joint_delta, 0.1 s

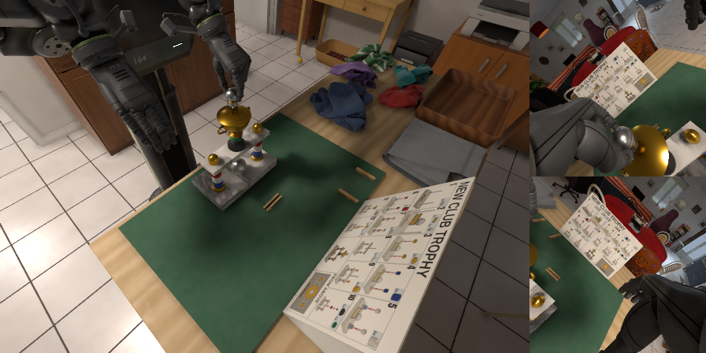R joints 147 61 -128 138 85 -69 72, 403 -198 354, -7 -2 -100, 100 4 -7, 81, tips 13 -13 102, 18 92 103, 3 92 104, -11 92 101, -23 89 85. L joints 136 16 -116 129 82 -67 113, 401 1 328, 0 0 -100, -100 -1 0, 15, tips 13 -22 104, 13 -62 105, 5 -38 53, -8 -35 47, -18 -35 43. Torso joints 777. Base. Camera 777 -321 657, -39 47 -79, 74 67 3

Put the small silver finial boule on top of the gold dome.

Rt500499499i500500500m500500500r500500500l500500499 L492496493504486502513485t501489497i501512498m500500500r500501501l501501501 B500500500
